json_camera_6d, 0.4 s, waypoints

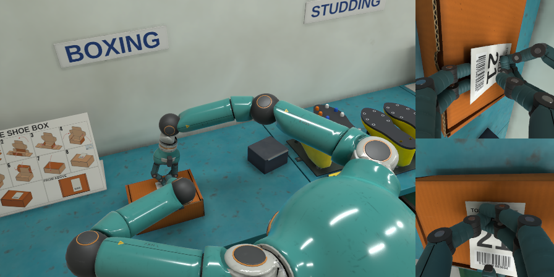R -154 150 1250, -16 82 54, 93 -6 35, 0, tips 0 -1 142, 12 1 144, -12 0 144. L -120 181 1180, -22 17 96, -30 -95 10, 29, tips 0 23 145, 12 -23 146, -12 -23 146. Base. Camera 949, -6 -80 -59
{"right": {"position": [-0.154, 0.150, 1.250], "rotation": [-0.323, -0.564, 0.760, 0.933, -0.057, 0.355], "gripper": 0.000, "thumb": [0.000, -0.001, 0.142], "index": [0.012, 0.001, 0.144], "middle": [-0.012, 0.000, 0.144]}, "left": {"position": [-0.120, 0.181, 1.180], "rotation": [-0.928, 0.263, -0.264, -0.298, -0.949, 0.102], "gripper": 0.029, "thumb": [0.000, 0.023, 0.145], "index": [0.012, -0.023, 0.146], "middle": [-0.012, -0.023, 0.146]}, "base": [0.000, 0.000, 0.000]}

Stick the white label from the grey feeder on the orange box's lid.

{"right": {"position": [-0.151, 0.156, 1.256], "rotation": [-0.322, -0.561, 0.762, 0.936, -0.066, 0.346], "gripper": 0.000, "thumb": [0.000, 0.020, 0.128], "index": [0.012, -0.012, 0.135], "middle": [-0.012, -0.016, 0.135]}, "left": {"position": [-0.113, 0.196, 1.164], "rotation": [-0.927, 0.265, -0.265, -0.302, -0.947, 0.107], "gripper": 0.033, "thumb": [0.000, 0.023, 0.145], "index": [0.012, -0.030, 0.147], "middle": [-0.012, -0.023, 0.147]}, "base": [0.000, 0.000, 0.000]}
